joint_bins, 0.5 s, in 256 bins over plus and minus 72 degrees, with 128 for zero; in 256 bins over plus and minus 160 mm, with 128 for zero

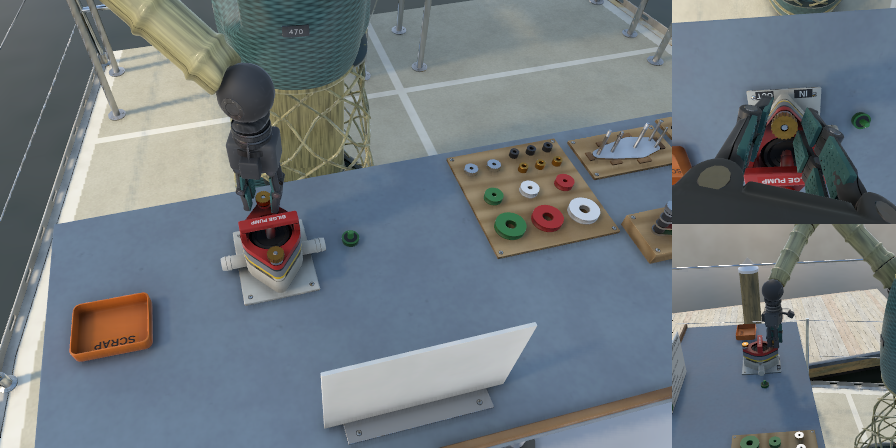R joints 138 25 39 118 123 52 74, 628 -87 120, 0 0 -100, 20 98 0, 37. Torso joints 596. Base. Camera 1305 -17 879, -62 6 -78, 10 100 0

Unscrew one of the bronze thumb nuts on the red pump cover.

138 114 113 128 148 113 202 85 128 128 128 128
